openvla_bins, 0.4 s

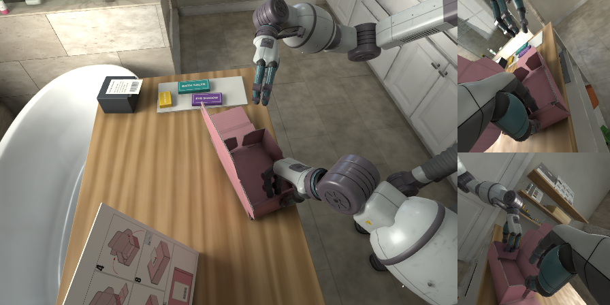R 100 -161 810, -10 92 38, -21 35 -91, 27, tips 22 35 153, 30 82 154, 6 82 155. L 135 115 732, -17 66 74, 52 69 -50, 15, tips 21 -42 153, 30 -76 152, 6 -79 154. Base. Camera 723, -2 -59 -81

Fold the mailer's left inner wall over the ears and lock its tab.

128 177 101 173 153 147 57 128 128 128 128 128 128 128 128 128 128 128 128 128 128 128 0 127 128 128 128 128 128 128 128 128 128 128 128
